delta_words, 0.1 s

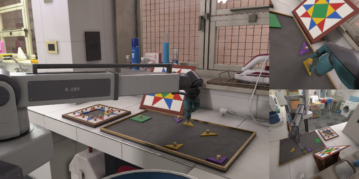R 254 392 1135, 0 100 0, 19 0 98, 22, tips 15 29 122, 24 66 123, 7 66 123, -9 31 78, -18 32 70. Base. Camera 1307, -1 21 98, 100 3 0

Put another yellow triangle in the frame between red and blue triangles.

R right 1 down 10 away 1 close 4t500502500i500495499m500498500r500500499l500500500
